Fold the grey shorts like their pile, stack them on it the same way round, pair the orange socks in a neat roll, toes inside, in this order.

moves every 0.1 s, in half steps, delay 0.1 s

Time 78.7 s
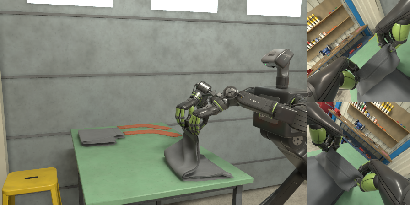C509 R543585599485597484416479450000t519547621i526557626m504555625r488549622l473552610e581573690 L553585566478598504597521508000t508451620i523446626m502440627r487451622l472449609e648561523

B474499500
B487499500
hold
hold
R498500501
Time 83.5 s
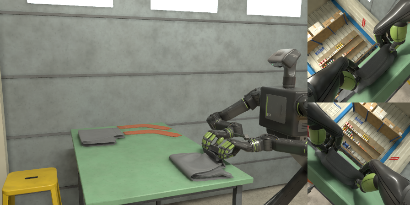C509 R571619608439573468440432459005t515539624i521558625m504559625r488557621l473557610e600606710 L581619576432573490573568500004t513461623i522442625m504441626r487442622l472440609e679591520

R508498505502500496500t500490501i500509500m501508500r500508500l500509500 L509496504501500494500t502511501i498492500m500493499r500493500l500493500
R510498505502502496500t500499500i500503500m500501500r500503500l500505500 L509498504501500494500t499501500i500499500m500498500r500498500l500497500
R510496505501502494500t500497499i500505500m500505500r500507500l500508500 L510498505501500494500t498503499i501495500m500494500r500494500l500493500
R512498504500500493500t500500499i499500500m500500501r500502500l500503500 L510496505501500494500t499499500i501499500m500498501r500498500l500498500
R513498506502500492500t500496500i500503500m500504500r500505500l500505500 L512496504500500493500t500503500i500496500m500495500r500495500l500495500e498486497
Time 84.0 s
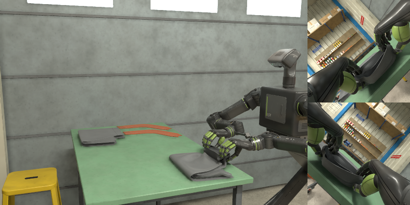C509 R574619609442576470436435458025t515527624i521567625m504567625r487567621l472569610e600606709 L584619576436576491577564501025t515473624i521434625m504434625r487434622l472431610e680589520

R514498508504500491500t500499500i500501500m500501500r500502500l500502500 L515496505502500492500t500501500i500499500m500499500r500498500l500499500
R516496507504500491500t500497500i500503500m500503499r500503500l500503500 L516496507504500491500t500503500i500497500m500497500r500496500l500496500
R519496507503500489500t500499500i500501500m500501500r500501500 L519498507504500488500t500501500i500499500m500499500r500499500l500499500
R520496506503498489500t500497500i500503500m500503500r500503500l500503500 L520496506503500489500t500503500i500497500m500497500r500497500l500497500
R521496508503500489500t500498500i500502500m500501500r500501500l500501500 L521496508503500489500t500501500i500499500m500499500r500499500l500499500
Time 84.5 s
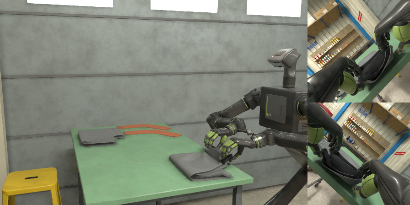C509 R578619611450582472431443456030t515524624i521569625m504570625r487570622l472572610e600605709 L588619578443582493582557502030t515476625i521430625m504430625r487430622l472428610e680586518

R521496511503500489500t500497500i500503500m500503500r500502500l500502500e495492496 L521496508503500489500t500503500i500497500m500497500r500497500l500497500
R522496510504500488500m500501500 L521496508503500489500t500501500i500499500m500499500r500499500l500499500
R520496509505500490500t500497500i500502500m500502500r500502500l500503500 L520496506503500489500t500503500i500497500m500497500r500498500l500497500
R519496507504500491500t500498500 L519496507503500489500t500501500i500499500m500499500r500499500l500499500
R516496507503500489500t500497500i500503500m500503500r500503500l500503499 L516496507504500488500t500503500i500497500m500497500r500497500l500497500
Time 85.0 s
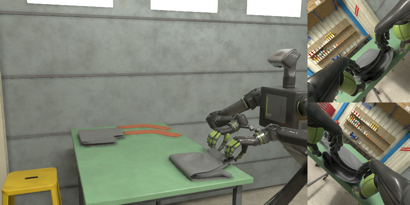C509 R584619613458588476425452454037t515520624i521573625m504573625r487573622l472576610e599604708 L594619579452588496588548504037t515479624i521427625m504427625r487427622l472425610e681584518

R513496506503500489500t500499500i500501500m500502500r500502500l500501499 L514494503505500490500t500501500i500499500m500499500r500499500l500499500
R510492505503500489500t501496500i500504500m500504500r500504500l500504500 L511490503504500491500t500505500i500496500m500496500r500496500l500496500
R510486505503500489500t501499500i500501500m500501500r500501500l500501500 L510486501501500490500t500501500i500499500m500499500r500499500l500499500
R509482506504500491500t500495500i500505500m500504500r500505500l500504500 L511482498503500489500t500505500i500495500m500495500r500495500l500495500
R506478506504500491500t500499500i500501500m500501500r500501500l500501500 L510478496504500491500t500501500i500499500m500499500r500499500l500499500
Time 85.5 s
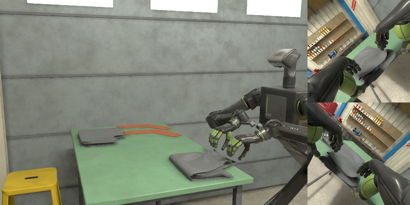C509 R587617614468592478421461453044t515517624i521576625m504577625r487577622l472579609e598603707 L597617579461592499592539505044t515482624i521424625m504424625r487423622l472421610e682580517

R505474504501500490500t500495500i500505500m500505500r500505500l500505500 L509474495504500491500t500506500i500495500m500495500r500495500l500495499
R506474506503500489500 L509474495503500489500
R503480505 L507480496
Rt500498500 L503488501501500497500
hold
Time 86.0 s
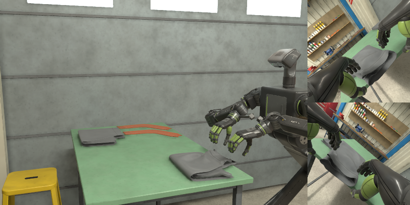C509 R588612615475595480418468452055t515512624i521582625m504582625r487582622l472584609e596600705 L599612578468595501595532506055t514488624i521418625m504418625r487418622l472416609e683576516

L501498502
hold
R501490502501500497500 L500492500
R498478501i500501500m500501500r500501500l500501500 L499480498501500497500
R493468500500500496500e489478493 L495470496501500494500i500499500m500499500r500499500l501499500
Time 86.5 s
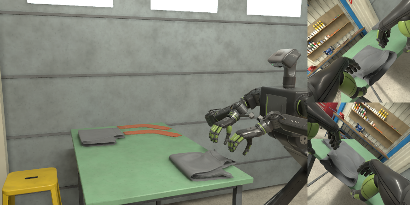C509 R588610615476595481418470452056t515511624i521582625m504582625r487583622l472585609e596599704 L599610577469595502595530506055t514488624i521418625m504418625r487418622l472416609e683575516

R490464499501500494500 L491464494501500494500e495474496
R487464498503500493500 L488462491501500494500t501501500
R485464498503500493500t500499500 L487462490501498494500m500499500
R481466495500500493500 L483468487503498493500
R475472494502500492500 L477474486503500493500
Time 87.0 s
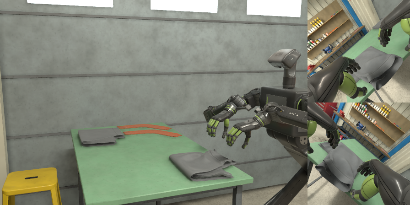C509 R584601613482597483416476451057t515511624i521583625m504583625r487583622l472585609e592593701 L596601574475597503597525508057t515489624i521417625m504417625r487417622l473415609e680570515

R469482491502502492500 L471484480502500492500
R462492488502504492500i500501500m500501500r500501500l501501500 L465490477501498490500t500501500i500499500r500499500l500499500
R452496483504504491500 L453496470501498490500
R440496478504504491500 L441498466501498490500
R429498476504506491500e493476474 L433498459501496490500
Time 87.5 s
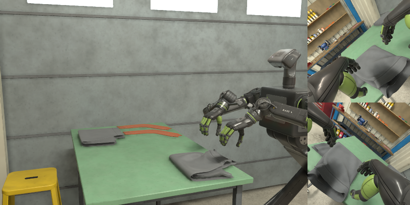C509 R572599609491599487413485453058t515510624i521583625m504584625r487584622l473586609e591589696 L584600567484599505598515509058t515490624i521417625m504417625r487416622l473414609e674568517

R422498473504506491500t500499500 L424496457501496490500m500499500
R418496470504506491500 L421496455501496490500
R417496469504506491500 L421496455501496490500
R421498471503506493500 L425496459501496490500e441488529
R428496474503506493500i500501500m500501500r500501500 L430496463501496490500i500499500r500499500e444488532
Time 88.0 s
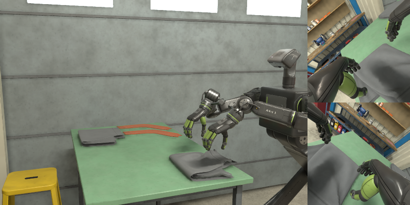C509 R550600600500600492410496458059t515510624i521583625m504584625r487584622l473586609e590581684 L563600554495600507599504512059t515490625i521417625m504416625r487416622l473414609e659567523

R438498479503504493500 L439498469500496493500e445494533
R446502481 L448502476e457496529
R454510486500502500500 L457508480
R459512487 L461514482498500501500
R465522489 L465524484
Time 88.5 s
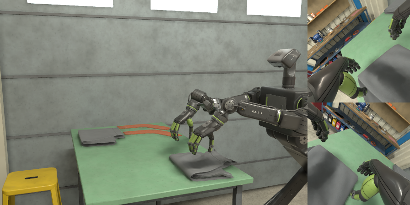C509 R535602595504600494409501460060t515510624i521584625m504584625r487585622l473586609e592574673 L549602547499600507599500514059t515490624i521416625m504416625r487415622l473414609e648566531

R468526489 L468526487
R473528491e508486474 L473528491
R477528493e507484477 L477526493
R481524495e507484477 L481524493
R483522496e509486473 L485522495
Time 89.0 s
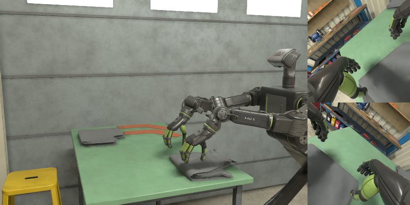C509 R528610592503600494409501460060t515510624i521584625m504584625r487585622l473586609e594571666 L541610543499600507599500514059t515490624i521416625m504416625r487415622l473414609e642569536

R490514499e507492481 L490514499
L497504502
R502498503
hold
hold
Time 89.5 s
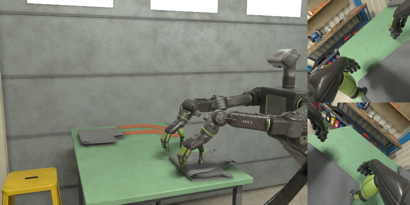C509 R526612591503600494409500460060t515510624i521584625m504584625r487585622l473586609e595570665 L540612543499600507599500514059t515490624i521416625m504416625r487415622l473414609e641570537

hold
hold
R504496502
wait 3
R504504502499500498500 L501504502499500498500
R504512502501500497500 L502510503501500497500
R503518501501500497500 L501516506501500497500
R504518500501500497500e508494486 L502518503500500496500
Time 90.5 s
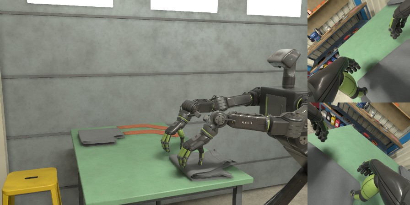C509 R526615590505600494409502460060t515510624i521584625m504584625r487585622l473586609e596571663 L540614543500600507599499514059t515490624i521416625m504416625r487415622l473414609e640571538

R506520501502500496500 L503520505500500496500
R504518502502500496500 L501520506500500496500
R506522501 L502522503500500496500
R506520501501500497500 L503520505500500496500
R504516502501500497500 L501516506501500497500
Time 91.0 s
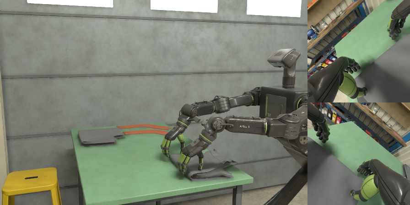C509 R527621590508600496409506460060t515510624i521584625m504584625r487585622l473586609e598570658 L540621544505600507599494514059t515490624i521416625m504416625r487415622l473414609e638573541

R504510502501500497500 L502512503501500497500
R505504504
R507500503
L502496503
hold
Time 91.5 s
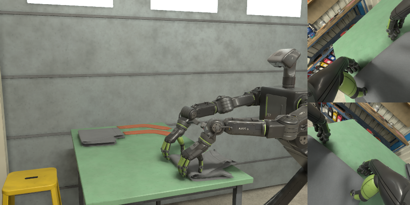C509 R527623590510599496409507460060t515510624i521584625m504584625r487585622l473586609e601569654 L540623544506600508599493514059t515490624i521416625m504416625r487415622l473414609e637574541

hold
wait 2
R505500504 L502500503
R505504504 L502504503
R507506503 L504508502
R506506506 L504508502
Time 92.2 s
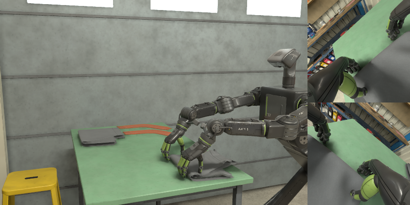C509 R527624589510599496409507460060t515510624i521584625m504584625r487585622l473586609e601570653 L540624544506600508599493514059t515490624i521416625m504416625r487415622l473414609e638574541

R506506506 L502508503t500501500
R506508506 L503508505
R505508504t500499501
R505508504t500501500i500498500m500498500r500498500l500498500 L504508502t501499500i500502500m500502500r500502500l500502500
R505510504t500505500m500499500r500494500l500494500 L504510502t501496500m500501500r500506500l500506500
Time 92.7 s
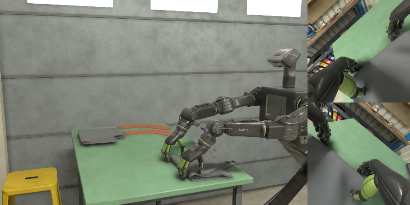C509 R527625589509599496409507460059t515510624i521584625m504584625r487585622l473586609e601571653 L540625544506600508599493514058t514489624i521416625m504416625r487416622l473414609e637575542

R505510504t500510499i500495500m500498500 Lt501498500i500502500m500502500r500502500l500503500
R505510504t501518498i500491500m500495500r500496500 L504510502t501494500i500503500r500505500l500504500
R505510504t502523497i499489499m500493500r500497500l500498500 L504510502t501498500m500502500r500502500l500501500
R503510505t502527494i499487498m500491499r500496500l500497500 L504510502t501495500i500503500r500504500l500503500
R501510506t501519496m500492499r500494500l500494500 L504510502t502484498i499508499m500505499r500503500l500503500
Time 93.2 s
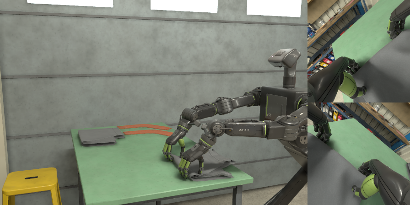C509 R528625590510599496409507459031t516528622i521572625m504577625r487577622l473579609e600572656 L541625544506600508599493514052t514486624i521420625m504419625r487422622l473420609e638575542

Rt500510498m500494499r500493500l500493500 L504510502t503471495i499515498m500508499
R500508504t500501501i500497500m500496500r500494500l500494500 L504510502t504463489i499519496m500511498r500503500l500503500
R502508503t500498501i500499500m500498500r500497500l500497500 L504512502t503470491i500515497m500510499r500506500l500505500
R503510505t499493502i501501501m500500501r501500500l500501500 Lt501487496m500508499r500508500l500508500
R506510506t499489503i501502501r500502500 L506506501t499500502i500507499m500505500r500508500l500508500
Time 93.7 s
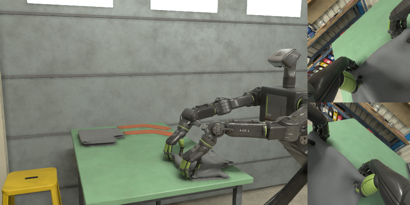C509 R528625590509599496409507459022t516533621i521569624m504571624r487570622l473572609e598573658 L541625545506600508599493514008t517455618i521434624m504431624r487429622l473427609e638575541

Rt499491503i500500501m500498501r500499500l499500500 L508508502t499504503i500506500r500506499l500506500
R506508506t499496502i500499500m500499500r500496500l500496500 L509510504t499506503i500504500m500502500l500502500
R506510506t500505499i500494499m500497499r500495500 Lt498516505i500496501m500501501r500499500l500498500
R506510506t501514496i500490497m500495498r500496500l500496500 L507512503t497519506i500498501
R505510504t501518494i499488497m500494498l500498500 L507512503t497516505i500501500m500502501r501501500l500501500
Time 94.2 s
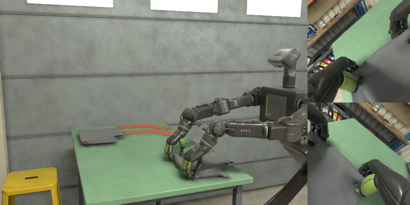C509 R529625590509599496409507459019t516534622i521567624m504569624r488567622l472569609e597574660 L542625545505600508599494514014t516462621i521432625m504433625r487432622l472431609e639576540

R505510504t502524491i499486496m500493498l500498500 L508514502t499506503m501500500r501505500l500504500
Rt502522490i499487496m500494498r500498500 Lt500496499i500507498m500502499l500505500
R503510505t503521491i500486496m500494499r500497500l500498500 L507514500t501487496i500511497m500505498
Rt503521490i500485495m501493498r500496500l500497500 L507512500t502481493i500514496m500507498
Rt503521490i500484495 L507512500t503477490i499515495m500507498r500502500
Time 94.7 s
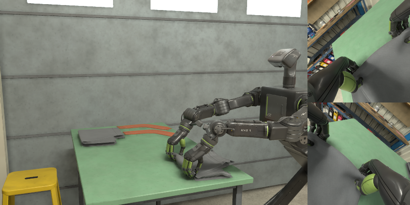C509 R530625590509600496409506459008t516542620i521564624m504565624r487564622l472566609e597575662 L543625545505600508599494514007t516459621i521437624m504436624r488437622l472436609e640576539

R503512505t503522489i499483495m500492498r500497499l500497500 L506512501t503478489i499516494m500507497l500502500
R505510504 L506512501t503478489i499518494m500508497r500503499
R506510506i499482494 Ll500502500
Rt503523489m500492498r500497500l500499500 L508512502t503478489m501509497r500503500
R506512506 Li500519493l500502500
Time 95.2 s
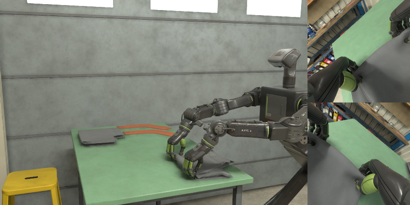C509 R531625590509600495409506459007t516542620i521564625m504564624r487562622l472562609e596575663 L543625545505600508599494514005t517456620i521436625m504437624r488439622l472438609e641576538

Rm501491497 L508512502r500503500
R506510506t503523488i499480494r500497499l501499500 Lt502478488i499520493
Lm500509497
Rt503524488m500491497l500499500
Ri498480493m500490497r500497500l500499500
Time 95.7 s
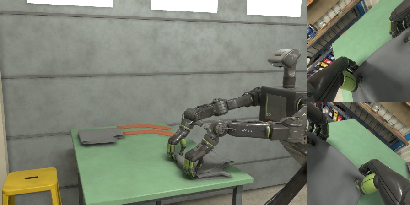C509 R531625590509600495409506459006t517542621i521564625m504563625r487560623l472560609e596575664 L543625546505600508599494514004t517456620i521436625m504438625r488440622l472440609e641576538

Lt502477488r500502499
Rl500499500 Lm501509496
Rt503525487i499479492 Ll500501500
Lr500502500
Li499521493
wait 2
R503502505 L508504502m500510497
R506494506r501497499 L508496502r500502499
R506486506e494488506 L508488502r500503499
R506476506l500499500e494480506 L508478505t503476487i499521492l500501500
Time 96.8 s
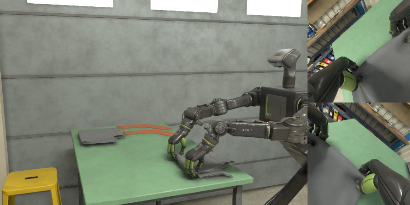C509 R532624590509599496409507459006t517542621i521564625m504562625r487559622l472560609e595574665 L544624546506600508599493514003t517456621i521437625m504439625r487442622l472441609e642575537

R508468505m500490496e494474506 L508468505t503475487m500509496
R509464504e494472501 L508464505
R509462504e496474500 L508460505
R508458505t503526486e497470507 L508458505i501521492m501509496r500502500
R509454506e496468509 L508456505
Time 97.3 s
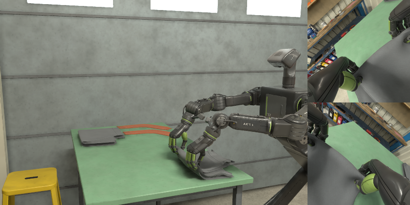C509 R533615591509599496409507459006t517542621i521564625m503562625r488559622l472559609e593567668 L546615546506600508599493514003t516457621i519437625m504439625r487443622l472442609e643572535

R510450505498500501500e495476508 L509450504499500503500
R512446504499500503500e498478508 L510444505
R513444506499500503500e497474507 L513444506499500503500
R513442506499500503500 L513442506
R515440505499500503500 L513442506499500503500
